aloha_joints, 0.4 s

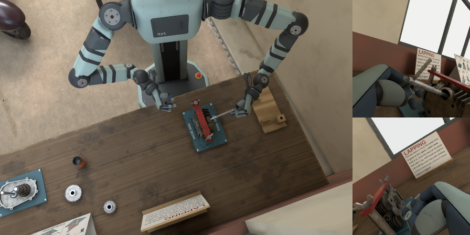R joints 50 45 57 131 -67 25 -70, 379 -15 100, 28 94 -17, 96 -29 -1, 0, tips 17 37 67, 15 40 104, 5 37 62, -8 34 55. L joints 93 67 22 109 -57 -11 -41, 451 208 107, 19 -93 -30, -96 -10 -28, 0, tips 12 -52 97, 18 -36 103, 4 -25 95, -9 -37 46. Torso joints 769. Base. Camera 834 -45 1335, -31 2 -95, 13 99 -2
[1.627, 1.170, 0.380, 1.901, -0.990, -0.185, -0.716, 0.00, 0.012, -0.052, 0.097, 0.018, -0.036, 0.103, 0.004, -0.025, 0.095, -0.009, -0.037, 0.046, 0.868, 0.781, 1.003, 2.289, -1.170, 0.442, -1.218, 0.00, 0.017, 0.037, 0.067, 0.015, 0.040, 0.104, 0.005, 0.037, 0.062, -0.008, 0.034, 0.055, 0.769, 0.000, 0.000, 0.000]

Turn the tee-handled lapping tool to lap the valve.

[1.504, 1.096, 0.440, 1.821, -1.134, -0.210, -0.795, 0.00, 0.019, -0.073, 0.080, 0.014, -0.021, 0.094, 0.003, -0.023, 0.094, -0.009, -0.036, 0.047, 0.867, 0.783, 1.002, 2.289, -1.171, 0.438, -1.219, 0.00, 0.018, 0.037, 0.068, 0.015, 0.040, 0.104, 0.005, 0.037, 0.062, -0.008, 0.034, 0.055, 0.770, 0.000, 0.000, 0.001]
